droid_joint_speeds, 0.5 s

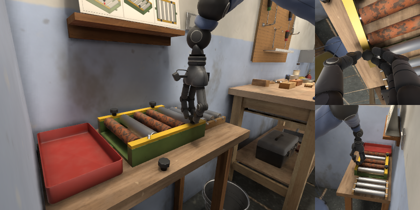R joints 133 25 -124 128 -57 22 -129, 582 -76 101, -1 0 -100, 73 -68 0, 26, tips 0 -27 176, 15 21 177, -15 21 177. Torso joints 515. Base. Camera 391 475 298, 51 -82 -27, -84 -53 2

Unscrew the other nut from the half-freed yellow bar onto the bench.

[-0.07, 0.05, 0.10, 0.00, -0.11, -0.02, 1.77, 0.76, 0.000, -0.004, 0.000, 0.000, 0.012, 0.001, 0.000, 0.013, 0.003, -0.003, 0.000, 0.000, 0.000]
